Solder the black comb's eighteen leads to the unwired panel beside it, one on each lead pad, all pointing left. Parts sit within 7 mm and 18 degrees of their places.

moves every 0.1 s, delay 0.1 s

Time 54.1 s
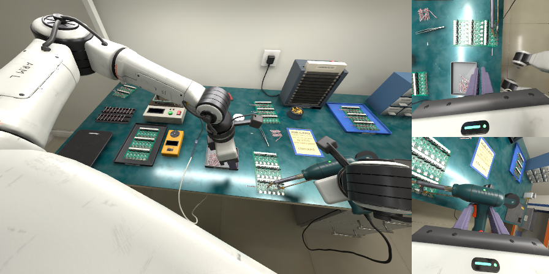C550 R598601297554576535580440508046e616510241 L522613319529596502509500400007e432527332 E527550

L460500536501485497500
L460501534501485498500
L461501533501485498500
L462499532501485497500
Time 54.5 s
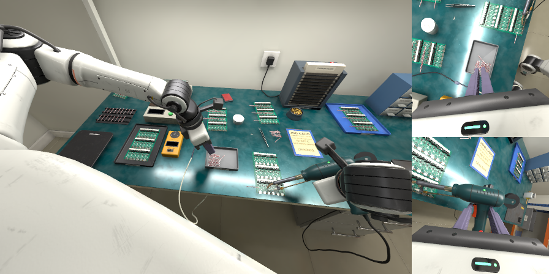C550 R598602297554576535580440508046e616510241 L504614335533594511532500405007e410529325 E527550

L461500531502485497500
L460500529502485498500
L460500528502485498500
L460499528502485498500
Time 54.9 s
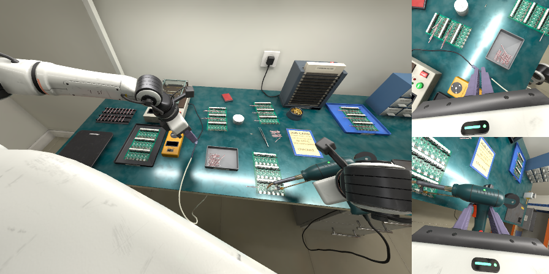C550 R598602297554576535580440508046e616510241 L487614348534592520552499415007e395532314 E527550

L459499526502485498500
L458500525503485498500
L457500524503485498500
L456499523503485498500
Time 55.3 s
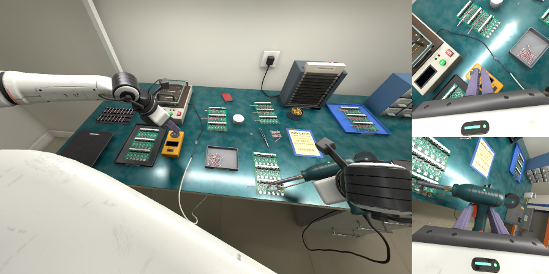C550 R598602297554576535580440508046e616510241 L469614360531590530570500429007e384535303 E527550

L455499522503485498500e485507476
L454500522503485498500e486507476
L453499521503485498500e489506478
L451499520503485499500e491505479
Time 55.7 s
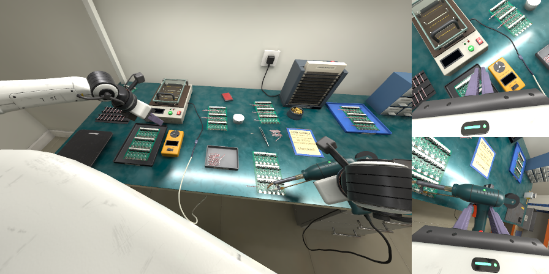C550 R597601297554577535580440508046e616510241 L449612369526587541585499447007e377536292 E527550

L449499519503485499500e492506480
L447500519504485499500e493505482
L445500520504485499500e494503484
L443502520503485500500e496504488
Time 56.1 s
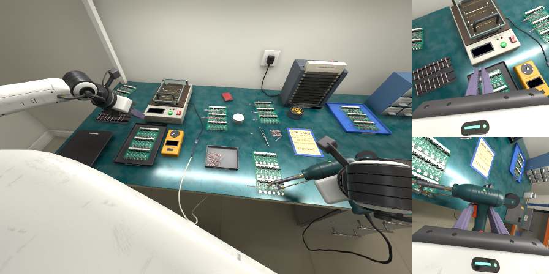C550 R598601297554576535580440508046e616510241 L426612378518585550595499468007e373539283 E527550

L444504520503486500500
L451511517503489500500
L462517512502492500500
L480518507
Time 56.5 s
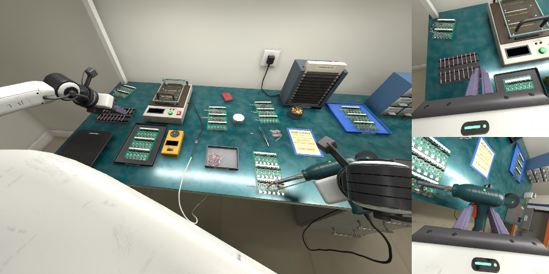C550 R598601297554576535580440508046e616510241 L402615386508582556599499487007e372539280 E527550

L494516502
L500510500
L500503500
hold
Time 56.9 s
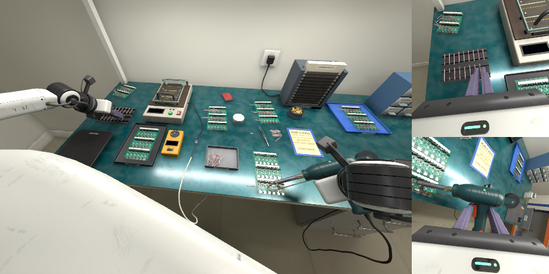C550 R598601297554576535580440508046e616510241 L397621388506582557600499490007e373539282 E527550

hold
hold
R500500500501500500504 L500504503500499501500
L500509506
L500510507
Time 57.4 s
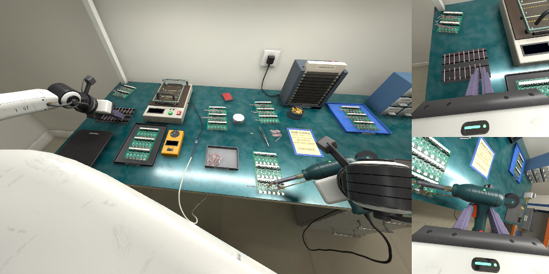C550 R598601297554576536580440507046e616510241 L397622388505582557600500491007e373539283 E527550

L500509506
L500505504
R500499500500500500504
hold
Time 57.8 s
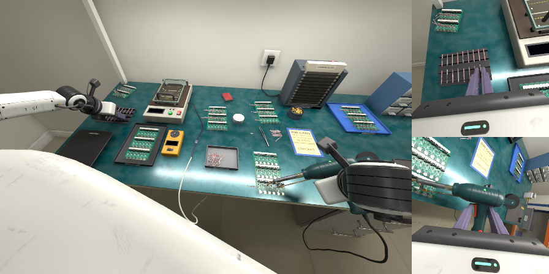C550 R598601297554576536580440507045e616510240 L397626391505582557600500491007e375538287 E527550

hold
L499500500500500500497
hold
L500500500
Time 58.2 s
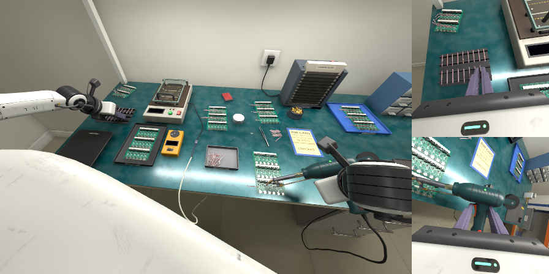C550 R598601297554576536580440507044e616510240 L397626391505582557600500491007e375538287 E527550

hold
hold
hold
L500499499500500500497
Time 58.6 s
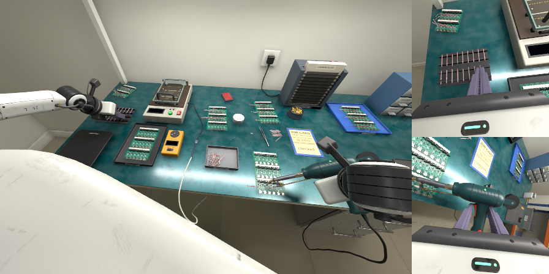C550 R598601297554576536580440507044e616510240 L397626391505582557600500491001e375538287 E527550

L500496497
L499493495
L499492494500500500504
L500493495
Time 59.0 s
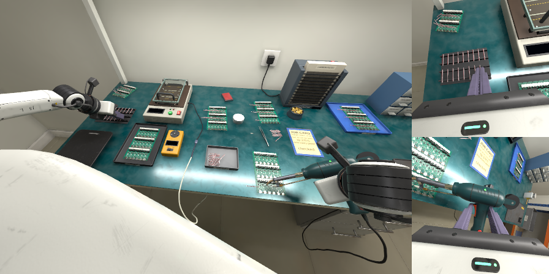C550 R598601297554576536580440507044e616510240 L397624389505582557600500491001e374538286 E527550

L500496497
hold
hold
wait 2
R500500496500500499500 L500490500
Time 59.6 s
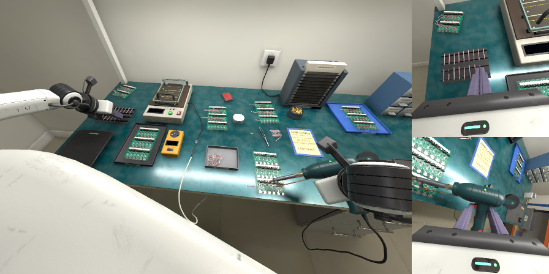C550 R598601297554576536580440507044e616510240 L397622388505582557600500491001e373538283 E527550

R500502493 L503481499500501500500
L518479493499505500500
L534481488498509500500
L547487484497512500500
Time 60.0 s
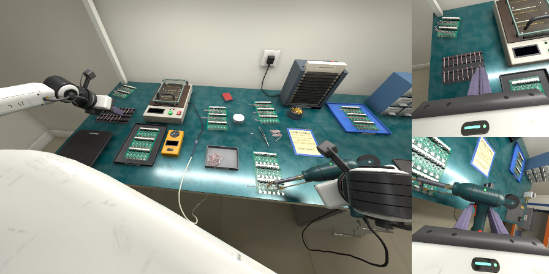C550 R598602295555576536579440507044e616510240 L402615387508582556599500486001e372539281 E527550

L554494481496515501500
L556499480496516501500
L555501480497515501500
L552501481497515501500
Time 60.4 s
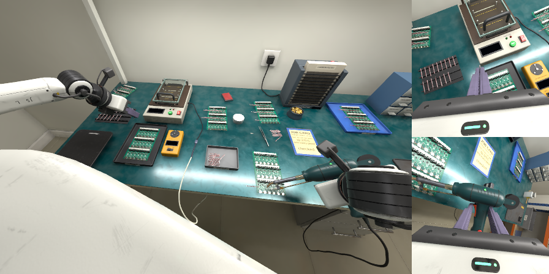C550 R598602295555576535579440507044e616510240 L426612378518585549594501465001e373537283 E527550

L550500482496515501500
L548501481496515501500
L548500480497515501500
L546500479497515501500
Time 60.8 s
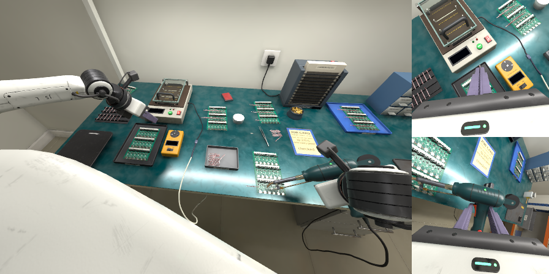C550 R598602295555576535579440507044e616510240 L448612370526588540583501445001e377536292 E527550

L545501478497515502500
Re500501500 L544501477497516502500e516494524
L543500477497516502500e518492524
L541499477498515502500e520493524
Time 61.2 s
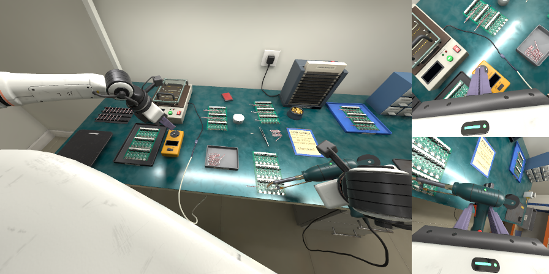C550 R598602295555576535579440507044e616510240 L468613360531590529568500426001e383535302 E527550

L541501474498515502500e522494524
L541500473498515502500
L540500472498515503500
L539500471498515503500
